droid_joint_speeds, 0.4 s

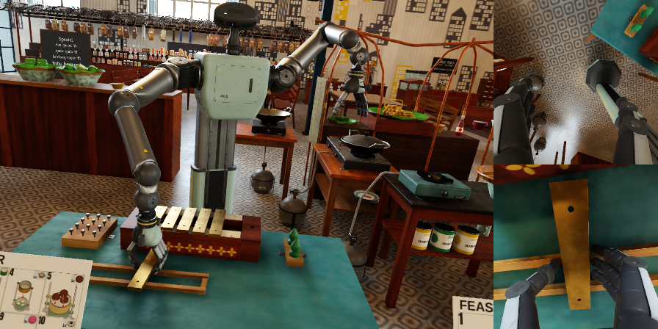R joints 71 47 -111 65 -53 1 48, 541 -421 833, 1 0 -100, 45 89 0, 49, tips 0 -34 145, 23 32 146, 0 32 146, -23 32 147. L joints 21 134 -11 127 -74 40 -150, 314 463 1305, 0 0 -100, 0 -100 0, 126, tips 0 76 145, 23 -74 147, 0 -74 147, -23 -74 147. Torso joints 892. Base. Camera 1542 -545 1517, -87 39 -31, 38 92 9

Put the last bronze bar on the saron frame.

[-0.01, -0.01, 0.00, -0.02, 0.00, 0.01, 0.00, 0.72, 0.000, 0.023, 0.000, 0.000, -0.020, 0.000, 0.000, -0.020, 0.000, 0.000, -0.023, 0.000, -0.01, 0.00, 0.00, 0.00, 0.00, 0.00, 0.00, 0.00, 0.000, 0.000, 0.000, 0.000, 0.000, 0.000, 0.000, 0.000, 0.000, 0.000, 0.000, 0.000, 0.000, 0.000, 0.000, 0.000]
